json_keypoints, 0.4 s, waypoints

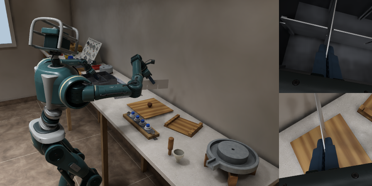R 634 -170 220, 56 -25 -79, -41 -91 0, 2. L 555 517 59, 60 -6 -80, -10 -100 0, 2. Base. Camera -389 -1299 777, 58 72 -39, 79 -61 4
{"right": {"points": [567.7, -140.5, 315.6, 638.9, -160.4, 220.5, 629.9, -180.2, 220.4]}, "left": {"points": [482.7, 524.4, 154.3, 553.9, 506.3, 58.9, 556.1, 527.9, 58.8]}, "base": [0.0, 0.0, 0.000]}

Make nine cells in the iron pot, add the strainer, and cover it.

{"right": {"points": [567.6, -140.2, 316.3, 638.4, -160.9, 221.2, 630.2, -179.2, 221.1]}, "left": {"points": [482.5, 524.5, 152.2, 551.7, 493.8, 56.2, 556.3, 540.3, 56.0]}}
